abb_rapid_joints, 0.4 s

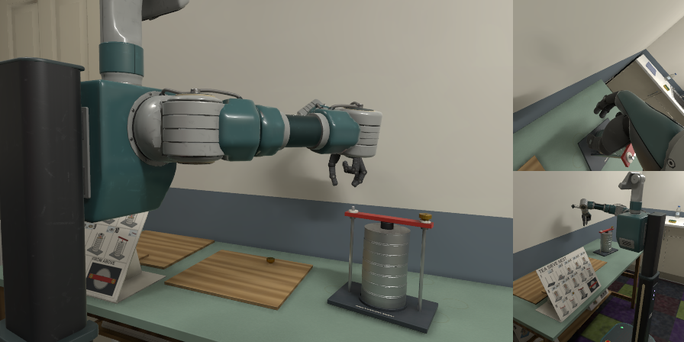R joints 90 33 -80 76 51 -106 96, 667 -216 287, 0 1 -100, 47 -88 -1, 41, tips 15 19 124, 24 75 125, 6 75 125, -10 40 66, -21 39 60. Torso joints 726. Base. Camera -368 -553 416, 84 53 -10, 53 -85 2
MoveAbsJ [90.2,32.6,-80.2,75.6,50.7,-106.3,96.4], vmax, fine, tool0;
g_MoveTo 41.2;
Set_thumb [15.2,18.8,124.2];
Set_index [23.8,75.2,125.1];
Set_middle [6.5,74.8,125.0];
Set_ring [-10.0,40.3,66.2];
Set_little [-21.3,39.0,59.7];
Set_torso [725.5];
Set_base [0.0,0.0,0.0];

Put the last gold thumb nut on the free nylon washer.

MoveAbsJ [83.5,27.4,-81.7,80.3,47.7,-101.9,100.0], vmax, fine, tool0;
g_MoveTo 41.7;
Set_thumb [15.4,18.3,124.8];
Set_index [23.9,75.4,125.1];
Set_middle [6.5,75.0,125.0];
Set_ring [-10.0,40.6,66.1];
Set_little [-20.6,38.6,59.6];
